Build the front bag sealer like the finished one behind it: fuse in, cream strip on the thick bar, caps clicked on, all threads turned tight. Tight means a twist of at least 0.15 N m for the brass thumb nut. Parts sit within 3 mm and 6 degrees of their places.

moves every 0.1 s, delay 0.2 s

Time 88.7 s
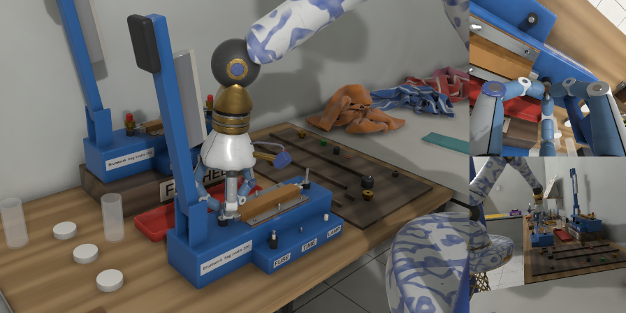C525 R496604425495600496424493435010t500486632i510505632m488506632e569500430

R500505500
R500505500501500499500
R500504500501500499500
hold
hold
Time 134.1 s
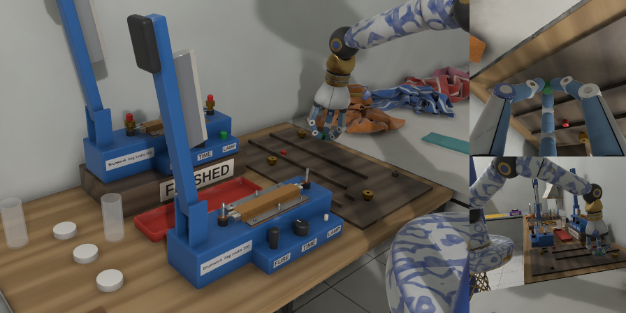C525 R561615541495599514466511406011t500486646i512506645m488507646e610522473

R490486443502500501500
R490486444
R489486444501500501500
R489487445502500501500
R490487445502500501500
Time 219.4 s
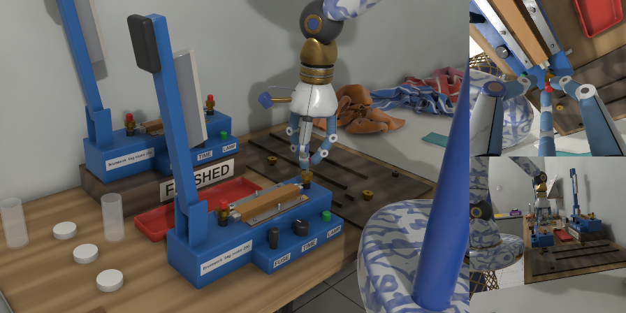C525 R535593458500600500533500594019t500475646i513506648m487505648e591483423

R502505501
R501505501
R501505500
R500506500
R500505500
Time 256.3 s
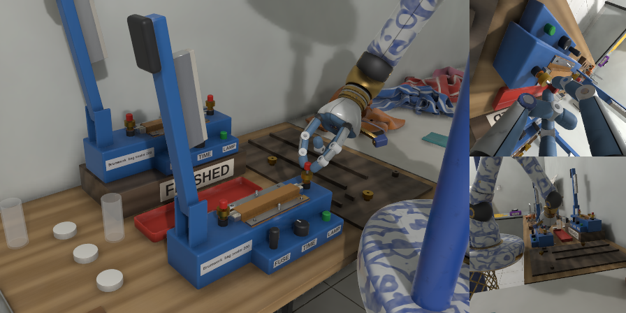C525 R539599462447564445456423453021t500528602i514508650m489506649e596493455

hold
R500500500
hold
Rt500500501i503501500m497501500
hold
Ri502502500m498502500
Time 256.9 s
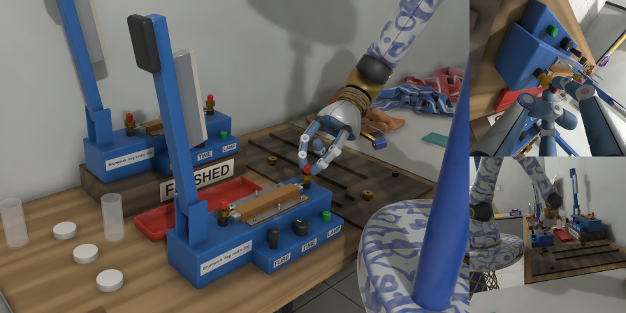C525 R539600463447564445455424453022t500529602i514508650m489506649e596494456

Rt500499499i502502500m498502500
Ri502502500m498502500
Ri503501500m497501500
Ri503501500m497501500
Rt500501501i503501500m497501500
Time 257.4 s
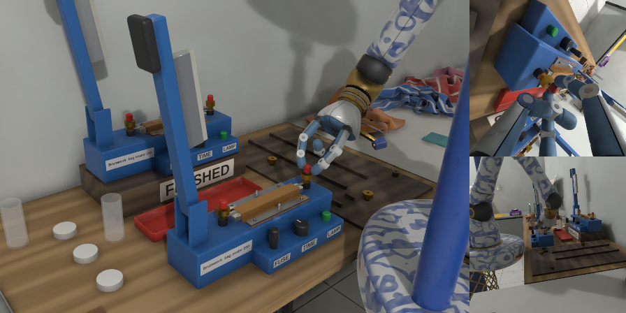C525 R539600463447565445455424453027t500528602i517510650m486509649e596494456

Ri502502500
Ri502502500m497502500
Ri502502500
Ri503501500m498502500
Rt500500499i503501499m497501499
R501498500t500483526i491495497m506496497
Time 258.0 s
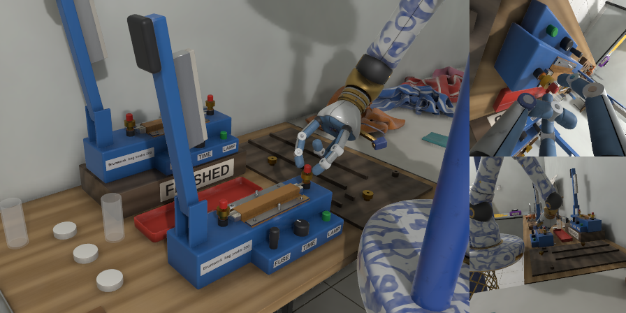C525 R539600463447565445455424453034t500529603i522513650m481511649e596494456

R503493502t500459540i495497497m502499497
R503488503502500499500t500453537i501501498m496502499
R500483500507500493500t500462519i506503499m493504500
R497480496513500486500t500480506
R495483493519500480500t500491502i503502500
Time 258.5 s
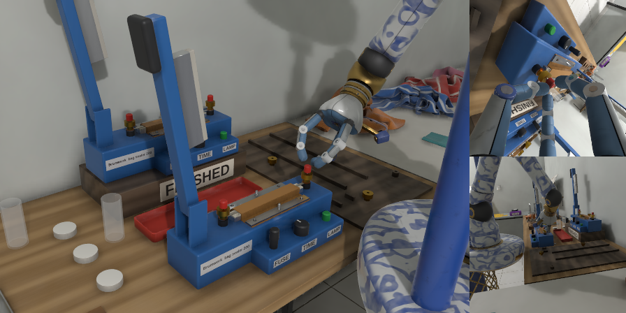C525 R540596463448567447454426451022t500487643i519511647m481511647e597492453

R494488493522500476500
R493494492523500475500
R493498492522500477500
R493499493520499480500
R495499495516500484500
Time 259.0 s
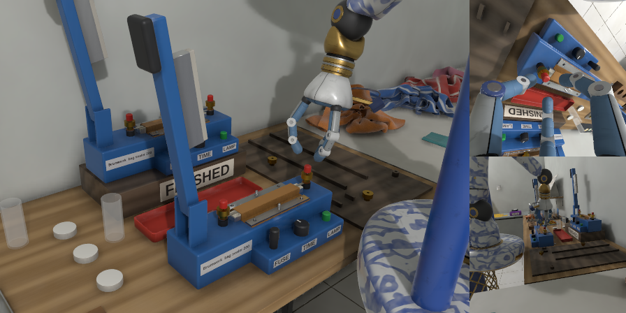C525 R538591460482596480433473431038t500473647i524514647m477513647e595483426

R497499498509501492500
hold
R501500500500500499500
hold
R500500500
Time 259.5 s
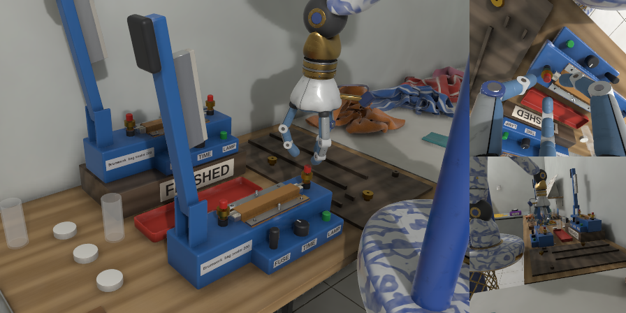C525 R536590459500600500430500428038t500473647i524514647m477513647e593482422

Rt500504500i497498500m504498500
Rt500505500i496497500m505497500
Rt500505500i496498500m505497500
Rt500505500i496498500m505497500
Rt500505500i496498500m505497500
Rt500505500i496497500m505497500
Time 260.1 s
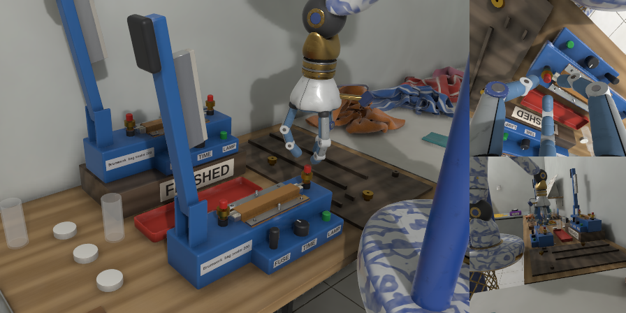C525 R536590459500600500430500428029t500478647i520512647m481511647e593483422

Rt500505500i496497500m505497500
Rt500505500i495497500m505497500
Rt500505500i495498500m506497500
Rt500505500i495498500m506497499
Rt500505500i495497500m506497499
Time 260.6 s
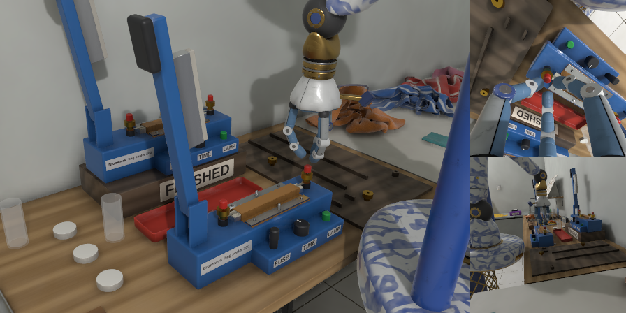C525 R536590459500600500430500428014t500486647i515508647m488507647e593483422

Rt500505500i495497500m505497500
Rt500505500i495497500
Rt500505499i495497499
R500501500t500505498i495497497m506496497
R500505501t500506497i494496496m507495495
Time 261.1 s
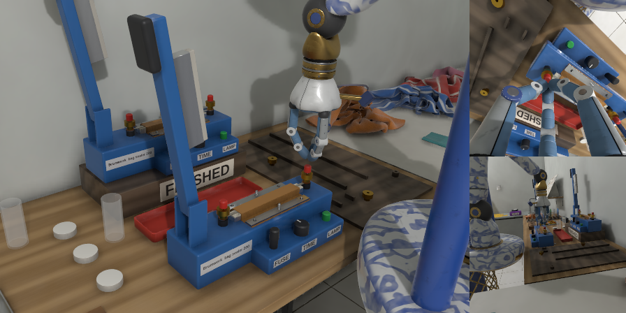C525 R536590459500600500430500428001t500492648i508505648m494504648e593483422

R500509501
R500509501i494497497m507496496
R501507500
R501507500
R500507500
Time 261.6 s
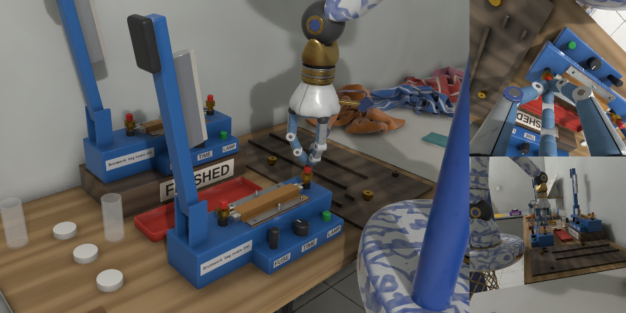C525 R536593460500600500430500428000t500493647i507504647m494504648e591483424

R501509500t500505497m506496497
R502510499i494497497m505497497
R502510499t500506497i492496496m508495496
R503511499t500507497i491495495m509494496
Rt500508497
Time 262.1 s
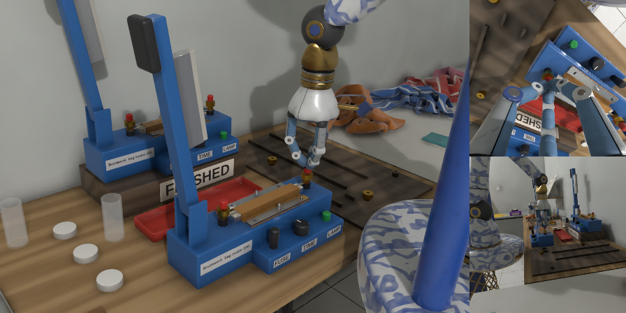C525 R536595460499600501431500428000t500493647i508504647m495504646e591483425

R503511500499500499500
hold
hold
R503508499
R503505499499500500500
R503505499501500504500
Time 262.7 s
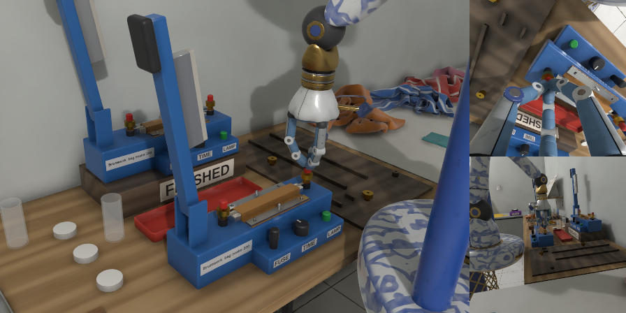C525 R536595460499600501431500428000t500493647i508504647m496504646e591483425

R504505499502500509500
R504505499502500511500
R504505499503500510500
R503505499502500506500
R501505500500500501500
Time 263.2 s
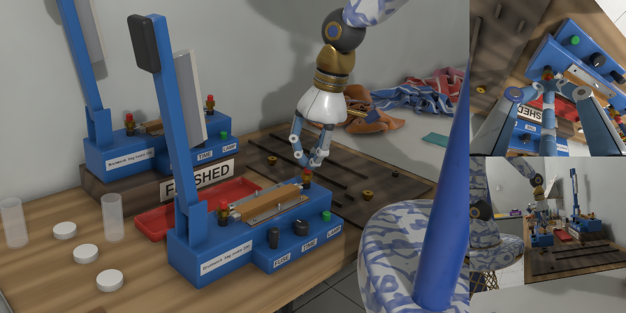C525 R536595460485599503431492428000t500493648i508504647m496504647e595482420

R500503500498500494500i490495495m509493495
R499500500497500490500t500508495i489494494m510492494
R499498500496500488500t500507496i491495495m509493495
R499497500497500488500m508494495
R499497500498500493500t500509495i490495494m509494494
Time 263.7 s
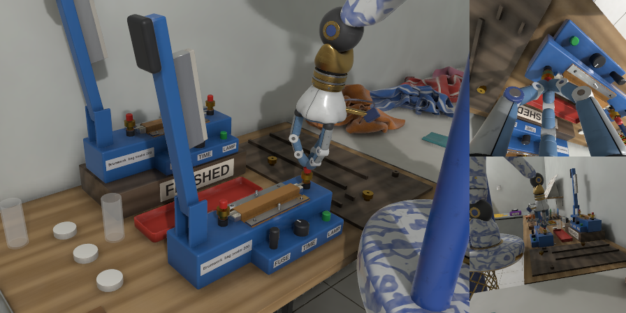C525 R537595460491600502431495428000t500493647i508504647m496504647e595482420

Ri488494493m510493493
R500500500500500499500t500510495i487494493m511492493
R500500500t500511494i487493492m512492492
hold
hold
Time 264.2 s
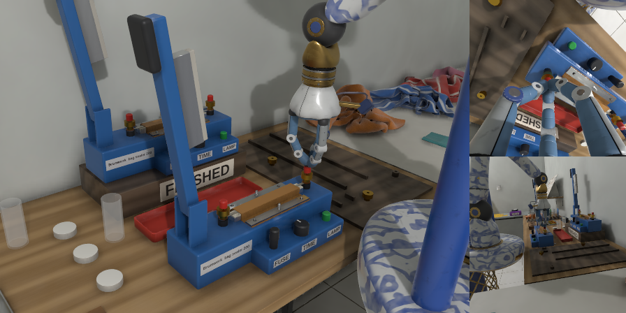C525 R536594460500600500431500428000t500493647i507503647m496504647e591483424

R501501500t500505498i494498497m505496498
R503503501
R503505501t500505497m505497497
R501506500t500505497i494497497
R501508499i494497497
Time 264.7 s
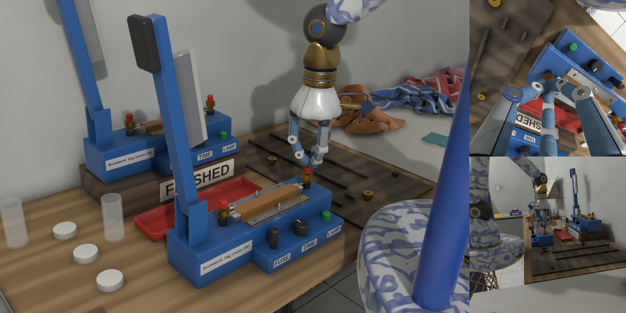C525 R537595460500600500431500428000t500492648i508503647m496504647e591483424

R502510499m504497498
R503512500i494498497
R503513500t500504498m503498500
R504513499t500507496i491496495m506496498
Rm506495499
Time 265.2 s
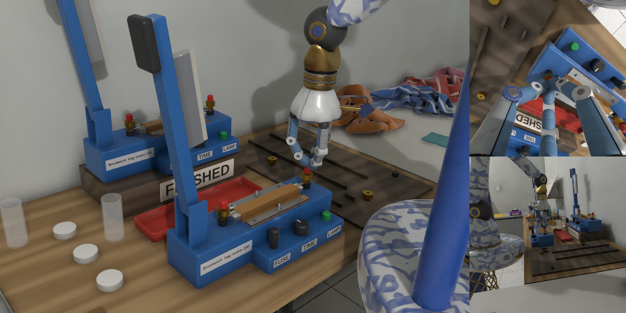C525 R537595460499600501431500428000t500492647i509503648m497503644e591483425

hold
hold
R502502499t500504499i495498498m503498500
R501491500t500500501i499500500m501500500
R499483505t500499500i501500500m500500499
R497480513t500494499i505504499m493503500
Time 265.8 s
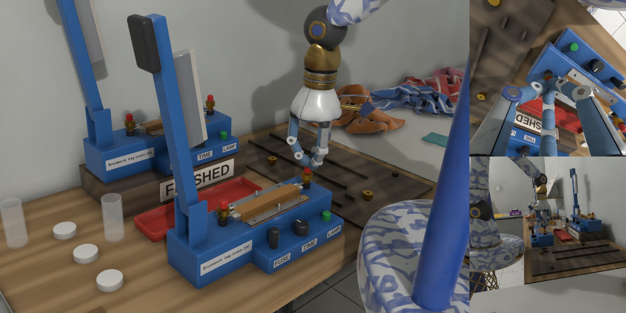C525 R537595460500600500431500428000t500492647i509503648m496504645e591483424

R494491531500499500500t500489499i508507499m487506501
R491502547500498500500t500485499i512509499m483509501
R490506552500497500500t500483500i514510500m481510502
R491507547t500483500i516510500m482510501
R494512531501499501500t500482500i516510500m482510501
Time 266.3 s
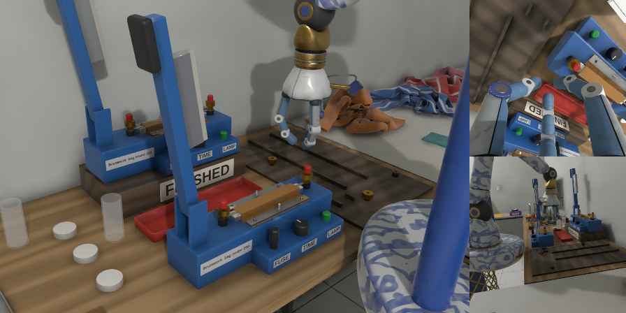C525 R534590476500600499432500427026t500478647i518510646m482511646e589485431

R497516516t500482500i516509500m483509500
R499510505t500482500i516509500m483509500
Rt500483500i516509500m484509500
R500500500t500483500i516509500m484510500
Rt500483500i516509500m484510500
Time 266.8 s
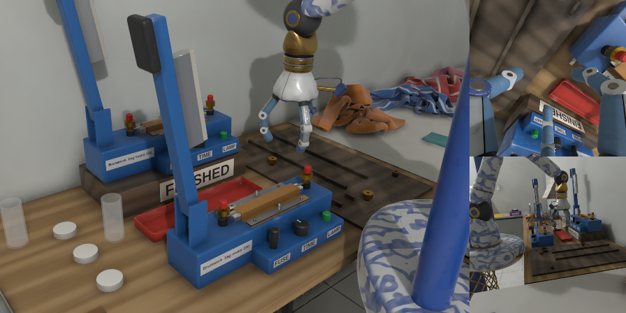C525 R531595488500600500433500425083t500450647i542524647m456525647e584490443

Rt500483499i516509499m484509499
Rt500482499i516509499m485508499
Rt500489500i512507499
Rt500496501
Ri502501500
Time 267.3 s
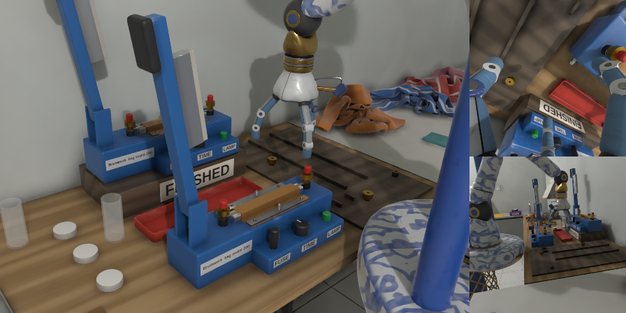C525 R531595488500600500433500425141t500421646i567539647m431540647e584490443

Rt500499500
hold
hold
hold
hold
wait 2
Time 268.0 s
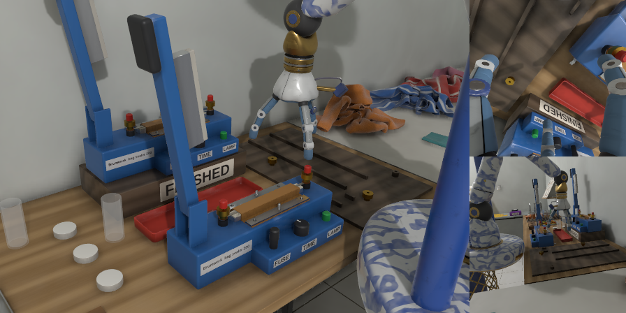C525 R531595488500600500433500425142t500418647i571541646m429541646e584490443

R500501503t500502499i497498500m503499500
R499502506t500507499i492496500m507496500
R498504508t500512500i489494500m511494500
R498505509500499500500t500511500i490494500m510494500
R498506511t500508500i490494500m510494500
R497508513t500506500i490494500m510494500
R496509515t500505500i490494500m510494500
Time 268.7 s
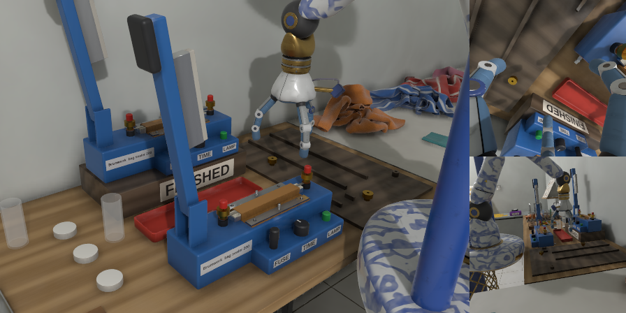C525 R530597491500600500434500425123t500430647i560535647m440535647e583491446

R497509516500499500500t500506500i490494500m510494500
R497509517t500507500i489494500m510494500
R496510518501499500500t500508500i489494499m510494500
R496511518t500509500i490494495m510494496
R496510517500499500500t500509500i490494491m510494492
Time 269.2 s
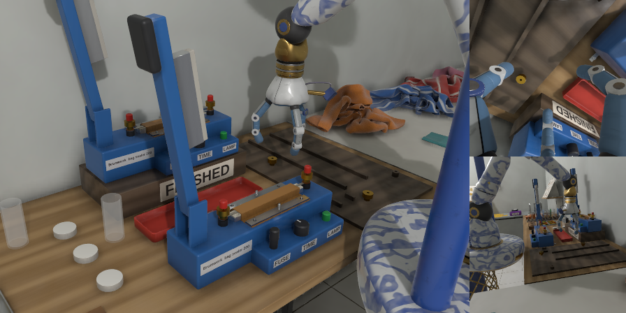C525 R528602499500600500435500424093t500440647i545526647m455526647e580496454

R497510517500499500500t500509500i489493488m511494488
R497510517t500509498i490494491m510494490
R496509516t500511493i491495495m510495494
R497508515501499500500t500512489i493496498m508495497
R498508512t500512488
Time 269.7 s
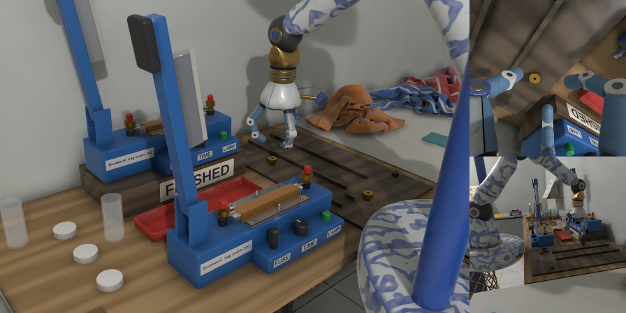C525 R526608509500600500436500423057t500454646i527516634m472516635e576503462

R498508509t500511493
R499508505t500508497
R499508503500500501500t500506499m501500500
R500507501t500497502i499499499
R500506500t500495502i495498498m504498498
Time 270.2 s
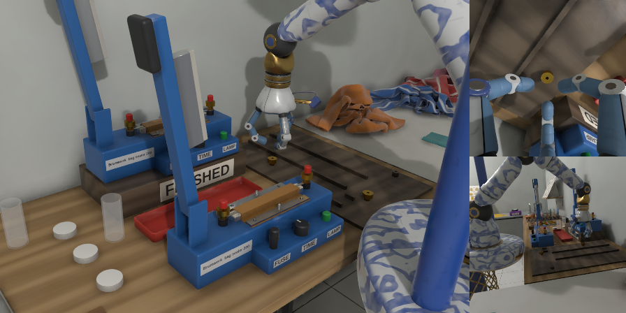C525 R524612515500600500437500423034t500473633i521512633m479511632e574508466

Rt500503499i499500500m500500501
Ri501501501m499500501
hold
hold
R501508500
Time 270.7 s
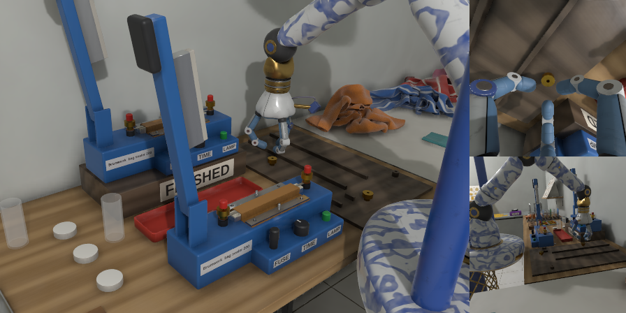C525 R524615515500600500437500423030t500475633i519511632m481511633e574509467

R501516499
R500517499
R500513500
R501507500
hold
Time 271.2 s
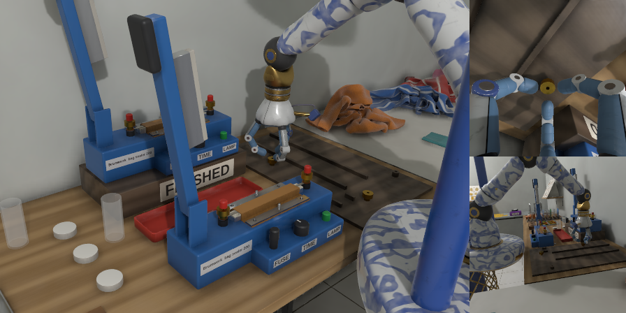C525 R524620515500600500437500423030t500477632i520512633m480511633e573511469

hold
hold
Rt500502500i498498500m503499500
Rt500504500i496497500m505498500
Rt500504500i496497500
Rt500504500i495498500m505497500
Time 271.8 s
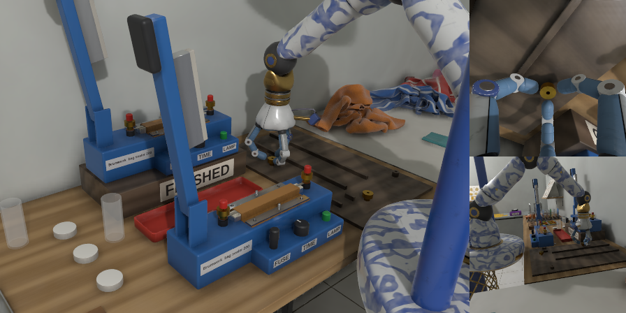C525 R525622515500600500437500423028t500478632i519511633m481511633e572512470

Rt500503500i495498500m505497500
Rt500503500i495498500m505497500
Rt500499500i499500499m501499499
Rt500501499i497498498m504498497
R500499499t500503498i495497496m506497496
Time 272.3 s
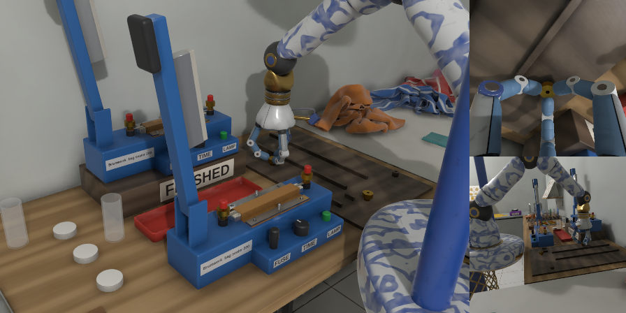C525 R525622515500600500437500423017t500482633i514508634m486508634e572512469

R499487496m505498496
R499476489500499500500
R499476471500497499500t500503498m505498497
R497480454500495500500t500504497i494497496
R496482444500494500500i493497496m506497496
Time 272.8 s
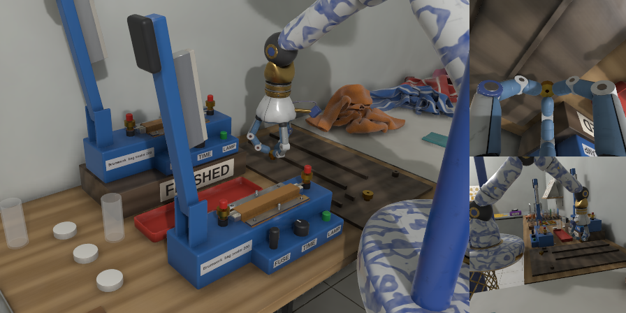C525 R524615511500600500438500422016t500482632i514508633m487507632e574509467

R497483443499493500500i493496495m507497495
R496483442499491499500
R496482441499491499500
R496482441499491500500
R496483442499490500500
